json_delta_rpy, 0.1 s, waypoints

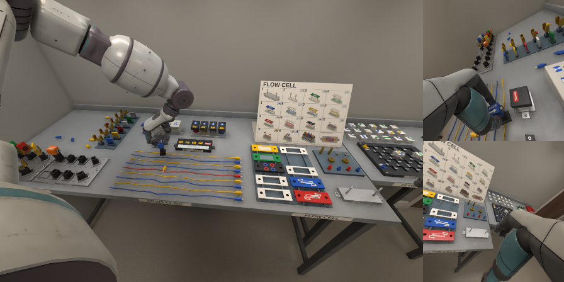R 629 -230 222, 0 0 -100, 100 0 0, 119, tips 21 -14 152, 30 130 154, 6 130 155. L 525 575 71, 0 0 -100, 80 -60 0, 11, tips 21 -35 153, 23 -80 155, 9 -54 93. Base. Head 36 40. Camera 198 50 561, 62 45 -64, 59 -81 0

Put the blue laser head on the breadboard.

{"right": {"position": {"x": -0.1, "y": -0.1, "z": -0.1}, "thumb": {"thumb_x": -0.1, "thumb_y": 0.0, "thumb_z": 0.0}}, "left": {"position": {"x": -0.3, "y": 0.0, "z": -0.1}, "grip": 0.07, "thumb": {"thumb_x": 0.5, "thumb_y": -1.6, "thumb_z": -0.1}, "index": {"index_x": 0.1, "index_y": 2.5, "index_z": -0.2}, "middle": {"middle_x": 0.0, "middle_y": 0.0, "middle_z": 0.1}}, "base": {"forward": -0.1, "left": 0.0, "turn_left": 0.0}, "head": {"pan": -0.4, "tilt": 0.0}}
